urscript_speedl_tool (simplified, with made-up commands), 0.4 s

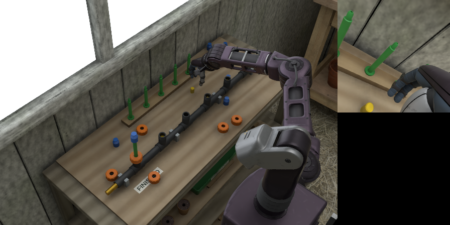R 111 999 1077, 1 100 0, -48 1 88, 37, tips 12 15 104, 20 64 105, 5 64 105, -8 34 55, -18 33 50. Base. Camera 1960, 0 74 67, 100 -1 0

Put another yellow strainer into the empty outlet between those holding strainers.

speedl(in_tool([0.022, 0.013, 0.030, 0.00, 0.00, 0.00]), a=5)
rq_move(137)
set_thumb([0.000, 0.000, 0.000])
set_index([0.000, 0.000, 0.000])
set_middle([0.000, 0.000, 0.000])
set_ring([0.000, 0.000, 0.000])
set_little([0.000, 0.000, 0.000])
set_base([0.000, 0.000, 0.000])
